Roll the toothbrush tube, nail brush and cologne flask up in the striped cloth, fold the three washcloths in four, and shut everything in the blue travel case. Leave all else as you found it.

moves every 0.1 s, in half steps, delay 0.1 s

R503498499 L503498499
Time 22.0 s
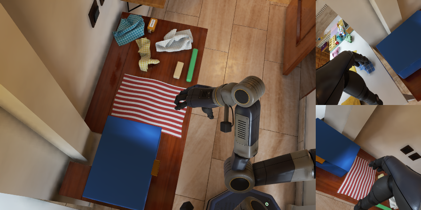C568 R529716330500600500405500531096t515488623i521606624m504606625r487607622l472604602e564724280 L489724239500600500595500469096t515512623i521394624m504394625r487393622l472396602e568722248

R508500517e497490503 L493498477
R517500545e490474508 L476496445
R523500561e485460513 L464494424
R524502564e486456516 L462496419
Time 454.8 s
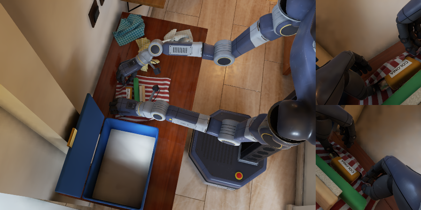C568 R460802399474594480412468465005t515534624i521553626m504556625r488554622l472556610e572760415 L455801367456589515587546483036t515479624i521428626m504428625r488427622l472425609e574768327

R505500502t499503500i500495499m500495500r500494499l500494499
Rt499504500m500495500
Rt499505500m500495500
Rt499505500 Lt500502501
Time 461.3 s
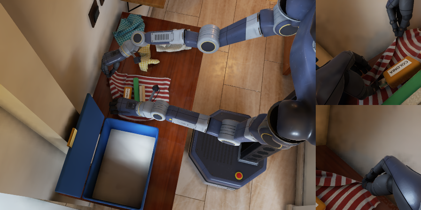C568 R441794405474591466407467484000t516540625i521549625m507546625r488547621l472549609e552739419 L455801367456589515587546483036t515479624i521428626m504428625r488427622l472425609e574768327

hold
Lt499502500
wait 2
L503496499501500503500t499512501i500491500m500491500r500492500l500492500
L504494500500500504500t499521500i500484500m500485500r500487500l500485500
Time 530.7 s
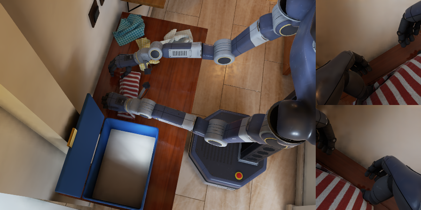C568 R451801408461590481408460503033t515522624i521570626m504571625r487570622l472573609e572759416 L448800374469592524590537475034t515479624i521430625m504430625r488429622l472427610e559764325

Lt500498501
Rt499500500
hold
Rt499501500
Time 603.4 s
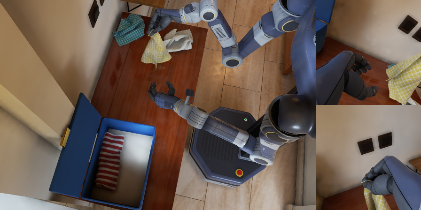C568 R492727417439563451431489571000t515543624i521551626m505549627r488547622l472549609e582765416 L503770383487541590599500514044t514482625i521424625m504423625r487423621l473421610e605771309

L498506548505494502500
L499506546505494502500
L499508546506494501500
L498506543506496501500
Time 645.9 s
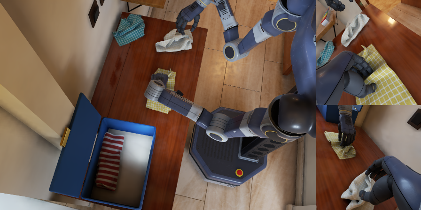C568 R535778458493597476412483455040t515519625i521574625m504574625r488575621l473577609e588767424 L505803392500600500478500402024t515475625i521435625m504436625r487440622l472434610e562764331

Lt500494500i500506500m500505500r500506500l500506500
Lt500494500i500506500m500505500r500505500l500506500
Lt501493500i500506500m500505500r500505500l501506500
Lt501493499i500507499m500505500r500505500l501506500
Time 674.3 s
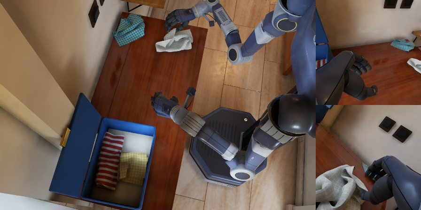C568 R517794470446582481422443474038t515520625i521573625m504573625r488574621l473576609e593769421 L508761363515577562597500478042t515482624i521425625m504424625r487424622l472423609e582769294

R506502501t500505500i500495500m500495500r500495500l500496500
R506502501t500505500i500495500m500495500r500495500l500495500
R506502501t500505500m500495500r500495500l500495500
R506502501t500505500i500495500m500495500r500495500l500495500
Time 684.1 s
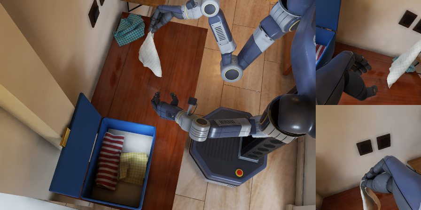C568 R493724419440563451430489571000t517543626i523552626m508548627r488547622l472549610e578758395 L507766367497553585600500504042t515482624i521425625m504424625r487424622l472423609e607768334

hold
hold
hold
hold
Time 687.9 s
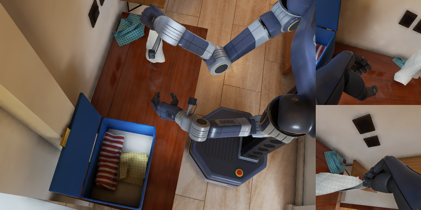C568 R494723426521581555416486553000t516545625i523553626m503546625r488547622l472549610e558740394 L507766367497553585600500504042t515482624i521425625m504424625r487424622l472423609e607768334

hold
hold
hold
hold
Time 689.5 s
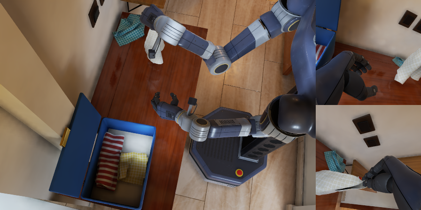C568 R494723426521581555416486552000t516545625i523553626m503546625r488547622l472549610e558740394 L507766367497553585600500504042t515482624i521425625m504424625r487424622l472423609e607768334

hold
hold
hold
hold
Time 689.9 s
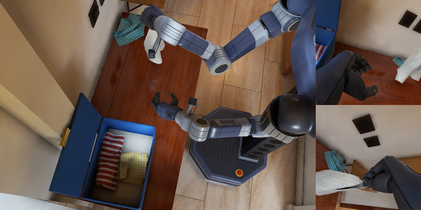C568 R494723426521581555416486552000t516545625i523553626m503546625r488547622l472549610e558739394 L507766367497553585600500504042t515482624i521425625m504424625r487424622l472423609e607768334

hold
hold
hold
hold
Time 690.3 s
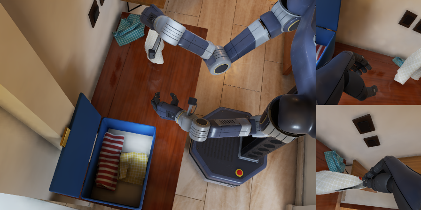C568 R494723426521581555416486552000t516545625i523553626m503546625r488547622l472549610e558740394 L507766367497553585600500504042t515482624i521425625m504424625r487424622l472423609e607768334

hold
hold
hold
hold
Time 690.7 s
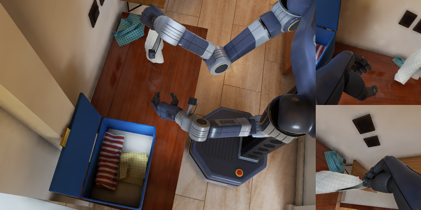C568 R494723426521581555416486552000t516545625i523553626m503546625r488547622l472549610e558740394 L507766367497553585600500504042t515482624i521425625m504424625r487424622l472423609e607768334

hold
hold
hold
hold
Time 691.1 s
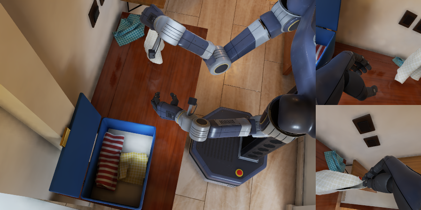C568 R494723426521581555416486552000t516545625i523553626m503546625r488547622l472549610e558740394 L507766367497553585600500504042t515482624i521425625m504424625r487424622l472423609e607768334

hold
hold
R503500499500498500500
R503500497502486501500
R502498495502474501500
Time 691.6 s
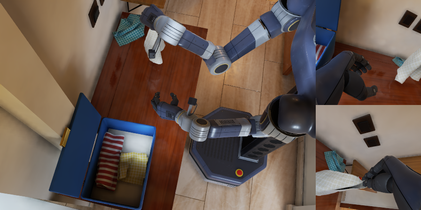C568 R494723425520581555416486552000t516545625i523553626m503546625r488547622l472549610e558740394 L507766367497553585600500504042t515482624i521425625m504424625r487424622l472423609e607768334

R501498494501468503500
R501500494501468503500
R500500496502468501500
R500498496502468501500
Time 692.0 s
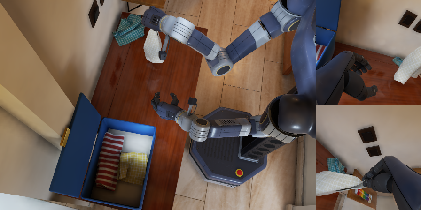C568 R494723424506580559407484532000t515545625i523553626m503546625r488547622l472549610e562745395 L507766367497553585600500504042t515482624i521425625m504424625r487424622l472423609e607768334

R502498496501468503500
R502498495501468503500
R502500495501468503500
R500500496501466503500
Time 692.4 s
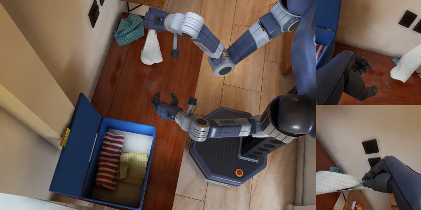C568 R493723423491579560402483507000t515545625i523552626m503546625r488547622l472549610e565749397 L507766367497553585600500504042t515482624i521425625m504424625r487424622l472423609e607768334

R500498496502466501500e509512504
R502498496502468501500
R502500496499468502500
R502500496499468502500
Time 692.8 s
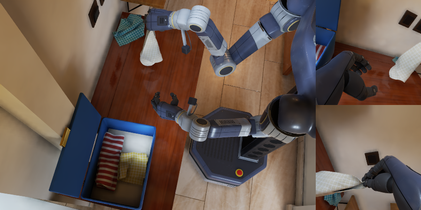C568 R492723422475578557403482482000t515545625i523552626m503546625r488547622l472549610e567752398 L507766367497553585600500504042t515482624i521425625m504424625r487424622l472423609e607768334

R500500496502468501500
R499498497501468503500
R501498498501468503500
R502498496501468503500
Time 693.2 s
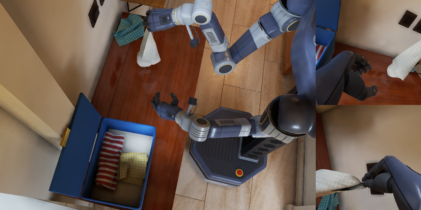C568 R491723421460578549411481458000t515545625i523552626m503546625r488547622l472549610e568753402 L507766367497553585600500504042t515482624i521425625m504424625r487424622l472423609e607768334

R500500496502468501500
R500500496502470501500
R501498498499480502500
hold
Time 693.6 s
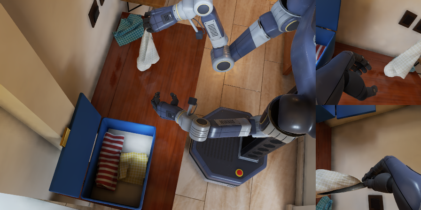C568 R490723419449576539424481438000t514546625i523552626m503546625r488547622l472549610e567754405 L507766367497553585600500504042t515482624i521425625m504424625r487424622l472423609e607768334

hold
hold
hold
hold
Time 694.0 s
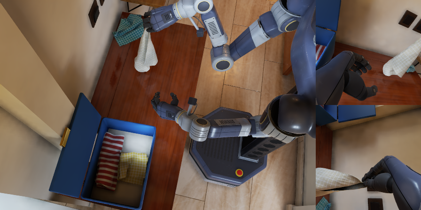C568 R490723419447576537426480436000t514546625i523552626m503547625r488547622l472549610e567753406 L507766367497553585600500504042t515482624i521425625m504424625r487424622l472423609e607768334

hold
hold
hold
hold
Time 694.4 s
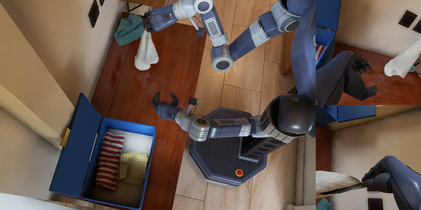C568 R490723419447576537426480436000t514546625i523552626m503547625r488547622l472549610e567753406 L507766367497553585600500504042t515482624i521425625m504424625r487424622l472423609e607768334

hold
hold
hold
hold
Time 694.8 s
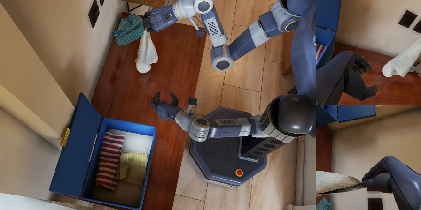C568 R490723419447576537426480436000t514546625i523552626m503547625r488547622l472549610e567753406 L507766367497553585600500504042t515482624i521425625m504424625r487424622l472423609e607768334

hold
hold
hold
hold
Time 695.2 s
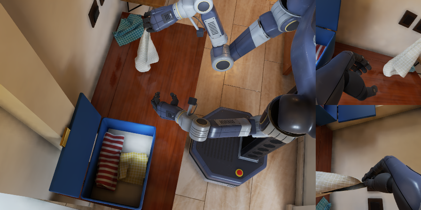C568 R490723419447576537426480436000t514546625i523552626m503547625r488547622l472549610e567753406 L507766367497553585600500504042t515482624i521425625m504424625r487424622l472423609e607768334

hold
hold
hold
hold
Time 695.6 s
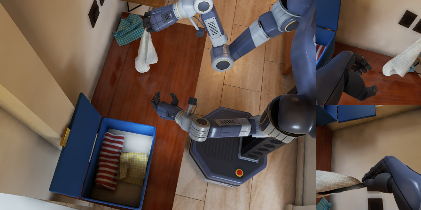C568 R490723419447576537426480436000t514546625i523552626m503547625r488547622l472549610e567753406 L507766367497553585600500504042t515482624i521425625m504424625r487424622l472423609e607768334

hold
hold
hold
hold
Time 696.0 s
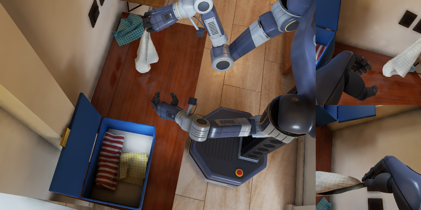C568 R490723419447576537426480436000t514546625i523552626m503547625r488547622l472549610e567753406 L507766367497553585600500504042t515482624i521425625m504424625r487424622l472423609e607768334

hold
hold
hold
hold
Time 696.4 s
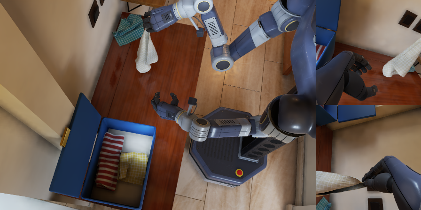C568 R490723419447576537426480436000t514546625i523552626m503547625r488547622l472549610e567753406 L507766367497553585600500504042t515482624i521425625m504424625r487424622l472423609e607768334

hold
hold
hold
hold
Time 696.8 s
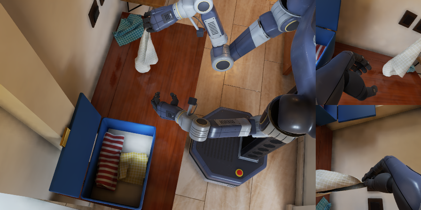C568 R490723419447576537426480436000t514546625i523552626m503547625r488547622l472549610e567753406 L507766367497553585600500504042t515482624i521425625m504424625r487424622l472423609e607768334

hold
hold
hold
hold
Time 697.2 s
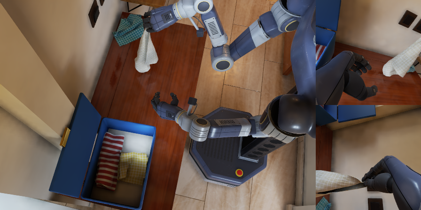C568 R490723419447576537426480436000t514546625i523552626m503547625r488547622l472549610e567753406 L507766367497553585600500504042t515482624i521425625m504424625r487424622l472423609e607768334

hold
hold
hold
hold
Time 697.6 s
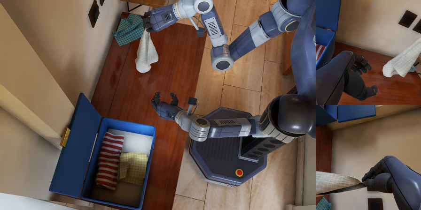C568 R490723419447576537426480436000t514546625i523552626m503547625r488547622l472549610e567753406 L507766367497553585600500504042t515482624i521425625m504424625r487424622l472423609e607768334

hold
hold
hold
hold
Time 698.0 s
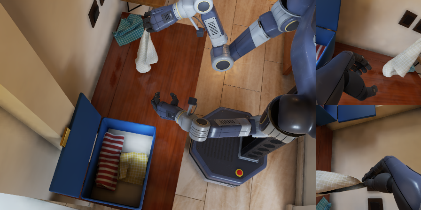C568 R490723419447576537426480436000t514546625i523552626m503547625r488547622l472549610e567753406 L507766367497553585600500504042t515482624i521425625m504424625r487424622l472423609e607768334

hold
hold
hold
hold
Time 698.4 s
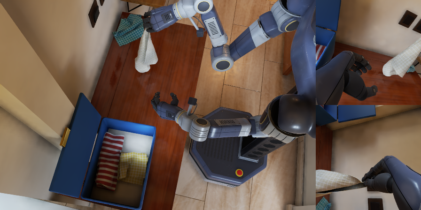C568 R490723419447576537426480436000t514546625i523552626m503547625r488547622l472549610e567753406 L507766367497553585600500504042t515482624i521425625m504424625r487424622l472423609e607768334

hold
hold
hold
hold
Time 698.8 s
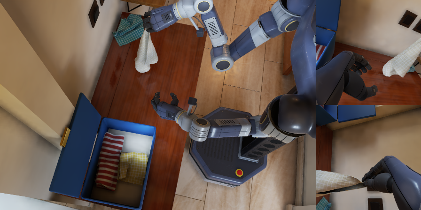C568 R490723419447576537426480436000t514546625i523552626m503547625r488547622l472549610e567753406 L507766367497553585600500504042t515482624i521425625m504424625r487424622l472423609e607768334

hold
hold
hold
hold
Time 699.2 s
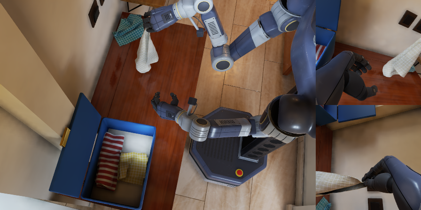C568 R490723419447576537426480436000t514546625i523552626m503547625r488547622l472549610e567753406 L507766367497553585600500504042t515482624i521425625m504424625r487424622l472423609e607768334

hold
hold
hold
hold
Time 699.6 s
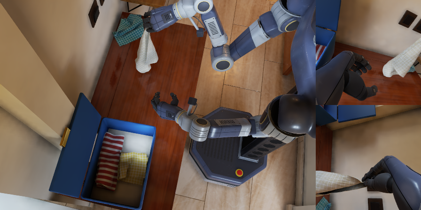C568 R490723419447576537426480436000t514546625i523552626m503547625r488547622l472549610e567753406 L507766367497553585600500504042t515482624i521425625m504424625r487424622l472423609e607768334

hold
hold
hold
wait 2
R503500499504494506500
